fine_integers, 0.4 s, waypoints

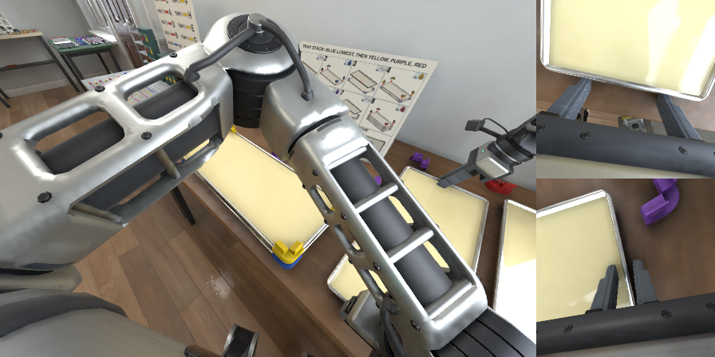R 610 -342 899, 9 34 -94, 89 -46 -8, 21. L 194 -126 896, 17 -8 -98, -46 -89 0, 86. Base. Camera 117 24 1281, 67 21 -71, 29 -96 0
61028,-34222,89926,-24626,-14778,-3750,2099,19366,-12623,89646,29989,-7269,2863,8610,0,0,0

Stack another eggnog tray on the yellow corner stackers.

61018,-34217,89935,-24631,-14778,-3747,0,19419,-12658,89654,29980,-7275,2879,8607,-23,0,-1
